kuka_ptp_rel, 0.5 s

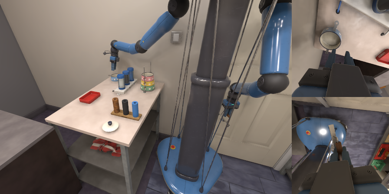R joints -8 -41 107 0 -66 -7, 146 -206 702, 0 0 -100, 26 -96 0, 14. L joints 69 43 51 -8 -88 -148, 269 806 912, -9 15 -98, -98 -20 6, 30. Torso joints 722. Base. Camera -810 83 1333, 81 30 -51, 34 -94 -1

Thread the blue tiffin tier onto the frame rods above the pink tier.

R: PTP_REL {A1 -0.03, A2 -0.37, A3 1.02, A4 0.01, A5 -0.64, A6 0.02}
R: GRIP(0.0)
L: PTP_REL {A1 0.00, A2 -0.06, A3 1.06, A4 0.01, A5 -0.98, A6 -0.14}
SET_torso({t1 -47.3})
